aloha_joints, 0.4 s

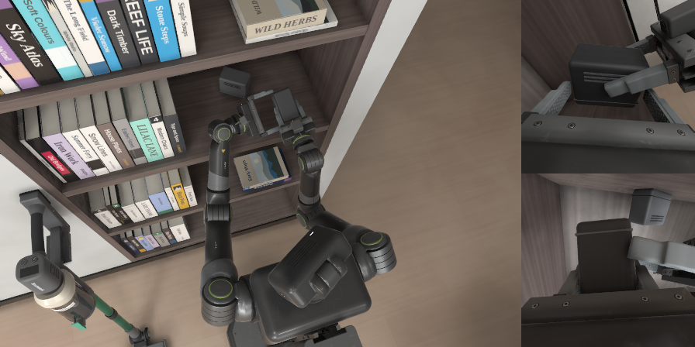R joints 42 -7 124 -12 -74 -10, 633 -143 1222, 100 5 1, -4 98 -19, 62. L joints 60 -3 78 -109 71 -71, 646 -109 1208, 19 -98 -7, -84 -13 -52, 110. Torso joints 696. Camera -32 215 2300, 39 -17 -91, -30 -95 5
[1.044, -0.055, 1.367, -1.900, 1.244, -1.236, 1.00, 0.733, -0.125, 2.172, -0.210, -1.289, -0.173, 0.56, 0.696]

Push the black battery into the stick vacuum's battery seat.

[1.047, -0.055, 1.360, -1.899, 1.242, -1.239, 0.84, 0.733, -0.125, 2.173, -0.211, -1.285, -0.174, 0.44, 0.696]
